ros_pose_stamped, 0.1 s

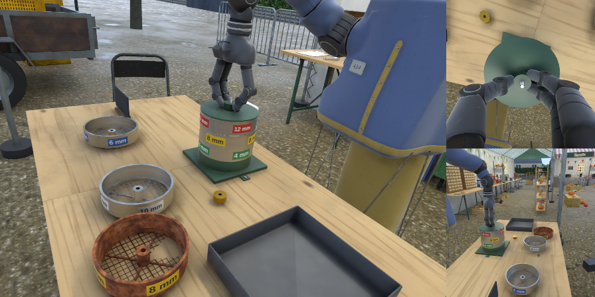R 656 -35 191, -1 -1 -100, 31 -95 1, 22, tips 0 -22 175, 15 21 177, -15 23 177. Camera 1049 622 445, -45 -76 -46, -88 46 9
pose: {position: {x: 0.6556, y: -0.0346, z: 0.1905}, orientation: {x: 0.987, y: 0.159, z: -0.003, w: 0.004}}
gripper: {position: 0.0219}
thumb: {thumb_x: 0.0000, thumb_y: -0.0224, thumb_z: 0.1748}
index: {index_x: 0.0152, index_y: 0.0213, index_z: 0.1768}
middle: {middle_x: -0.0152, middle_y: 0.0226, middle_z: 0.1770}

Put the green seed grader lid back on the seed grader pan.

pose: {position: {x: 0.6554, y: -0.0340, z: 0.1893}, orientation: {x: 0.987, y: 0.159, z: -0.003, w: 0.003}}
gripper: {position: 0.0085}
thumb: {thumb_x: 0.0000, thumb_y: -0.0235, thumb_z: 0.1748}
index: {index_x: 0.0152, index_y: 0.0203, index_z: 0.1768}
middle: {middle_x: -0.0152, middle_y: 0.0216, middle_z: 0.1769}
